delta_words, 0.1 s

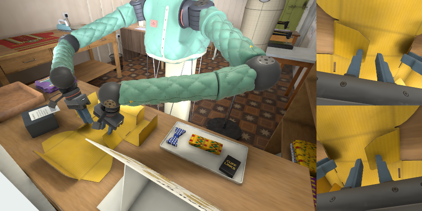R -317 487 556, 31 94 -17, -81 35 47, 28. L -217 485 498, -30 93 18, -81 -35 46, 28. Base. Camera 1390, 0 59 81, 100 0 0

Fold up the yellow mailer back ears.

R right 14 down 22 near 4 tipaway 0 close 1 L left 10 down 23 away 10 tipaway 0 close 1
